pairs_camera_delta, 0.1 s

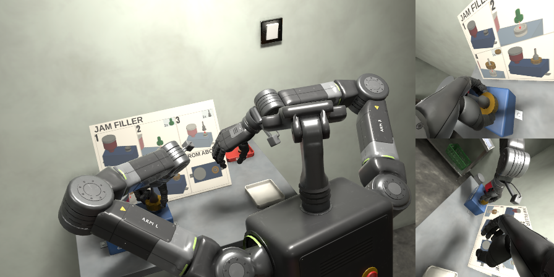R 71 70 1325, 1 66 75, -98 17 -14, 32, tips 15 23 124, 21 71 126, 4 71 125, -13 71 122, -28 73 109. L -159 187 1320, 8 85 53, 86 21 -46, 44, tips 16 -17 124, 24 -77 125, 6 -76 125, -10 -40 61, -21 -39 55. Base. Camera 955, -7 -85 -53

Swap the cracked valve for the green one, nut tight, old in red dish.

R: position x=+0 y=+0 z=+0 rotation rx=+0.0 ry=+0.0 rz=+0.0 grip=+1 thumb thumb_x=+0 thumb_y=+0 thumb_z=+0 middle middle_x=+0 middle_y=+1 middle_z=+0 ring ring_x=+0 ring_y=+0 ring_z=+0 little little_x=+1 little_y=+0 little_z=-1 | L: position x=-1 y=+0 z=+0 rotation rx=+2.1 ry=+23.0 rz=+14.3 grip=-14 thumb thumb_x=-2 thumb_y=-16 thumb_z=-2 index index_x=-1 index_y=+10 index_z=-1 middle middle_x=+0 middle_y=+9 middle_z=-2 ring ring_x=+0 ring_y=+0 ring_z=-2 little little_x=+0 little_y=+0 little_z=-2 | base forward=+0 left=+0 turn_left=+0.0
